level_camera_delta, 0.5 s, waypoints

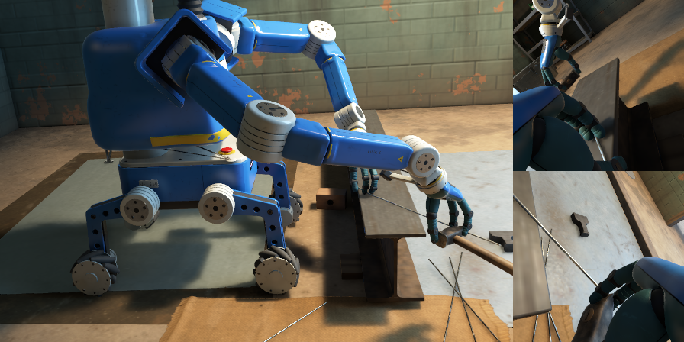R 378 572 1116, 1 99 -12, 84 6 54, 58, tips 15 11 125, 25 79 125, -1 89 126. L 246 579 1431, -6 97 -25, -29 22 93, 36, tips 23 -29 123, 20 -75 124, 4 -85 123. Base. Camera 784, -3 33 94, 100 8 0

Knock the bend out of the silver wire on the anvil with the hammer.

R500500498499500500486t503534493i496483497m505486497 L492527507507501504520t492518502i501494501m501501502 B500500500
